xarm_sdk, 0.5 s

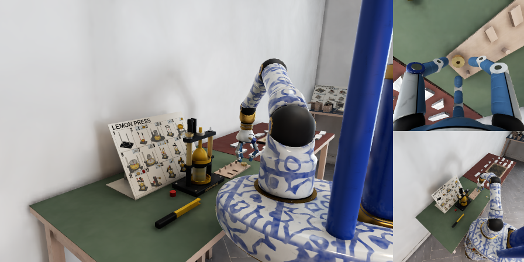R 291 -541 49, 1 0 -100, 99 11 1, 45, tips 0 -30 146, 26 15 146, -26 15 146. Base. Camera 24 691 493, 38 -89 -24, -92 -40 2
arm.set_servo_cartesian([291.2, -541.2, 49.3, 179.6, 0.1, 96.3])
arm.set_gripper_position(266)
arm.move_thumb(0.0, -30.4, 146.2)
arm.move_index(26.2, 15.4, 146.5)
arm.move_middle(-26.1, 14.9, 146.1)
base.move(0.0, 0.0, 0.0)

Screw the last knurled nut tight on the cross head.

arm.set_servo_cartesian([289.3, -540.4, 25.6, 179.6, 0.1, 96.3])
arm.set_gripper_position(267)
arm.move_thumb(0.0, -30.5, 146.2)
arm.move_index(26.2, 15.5, 146.4)
arm.move_middle(-26.2, 14.9, 146.0)
base.move(0.0, 0.1, 0.0)
